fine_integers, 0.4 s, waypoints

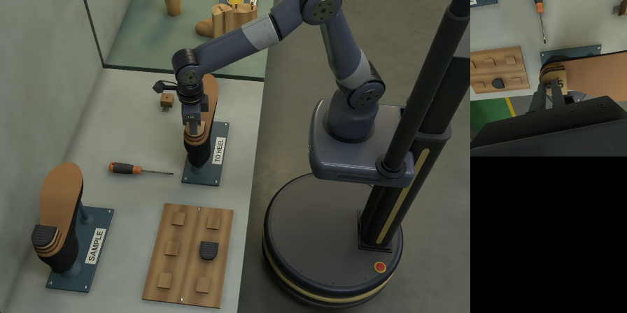R 512 184 1037, 0 1 -100, 18 -98 -1, 14. Base. Camera 291 1036 2067, 7 -60 -80, -99 -13 0
51227,18449,103663,-31221,-2855,-14,1357,0,0,0

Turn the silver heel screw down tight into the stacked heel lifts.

51215,18460,103749,-31252,-2604,-54,0,1,-4,0
